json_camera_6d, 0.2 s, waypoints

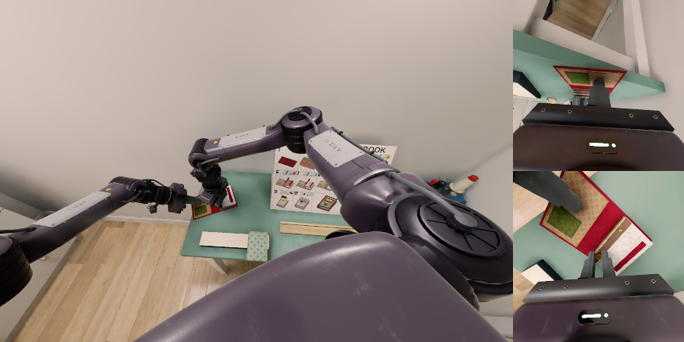R -158 132 719, -1 62 79, 45 -70 55, 12. L -252 132 739, 63 28 72, -33 -74 58, 0. Base. Head -29 52. Camera 1482, 0 -62 -79
{"right": {"position": [-0.158, 0.132, 0.719], "rotation": [-0.891, -0.361, 0.274, 0.453, -0.700, 0.552], "gripper": 0.012}, "left": {"position": [-0.252, 0.132, 0.739], "rotation": [-0.700, 0.606, 0.378, -0.328, -0.743, 0.583], "gripper": 0.000}, "base": [0.000, 0.000, 0.000], "head": [-0.498, 0.901]}

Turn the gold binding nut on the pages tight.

{"right": {"position": [-0.157, 0.132, 0.718], "rotation": [-0.589, -0.636, 0.500, 0.808, -0.457, 0.371], "gripper": 0.000}, "left": {"position": [-0.252, 0.134, 0.741], "rotation": [-0.703, 0.605, 0.374, -0.330, -0.743, 0.583], "gripper": 0.001}, "base": [0.000, 0.000, 0.000], "head": [-0.496, 0.901]}
